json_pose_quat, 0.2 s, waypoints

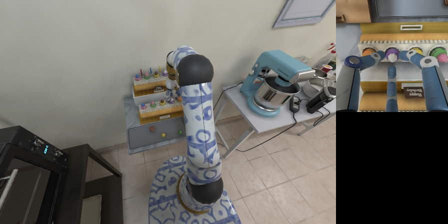R 571 -41 155, 0 0 -100, 50 86 -1, 29, tips 0 -23 147, 20 12 147, -19 11 146. Base. Head -14 51. Camera 14 132 723, 61 -16 -78, -25 -97 0
{"arm": {"position": [0.571, -0.041, 0.155], "rotation": [0.001, -0.261, -0.965, 0.002], "gripper": 0.029, "thumb": [0.000, -0.023, 0.147], "index": [0.020, 0.012, 0.147], "middle": [-0.019, 0.011, 0.146]}, "base": [0.000, 0.000, 0.000], "head": [-0.251, 0.892]}

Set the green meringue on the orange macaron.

{"arm": {"position": [0.528, -0.041, 0.137], "rotation": [0.003, -0.261, -0.965, 0.003], "index": [0.019, 0.012, 0.147], "middle": [-0.019, 0.011, 0.147]}, "head": [-0.248, 0.891]}
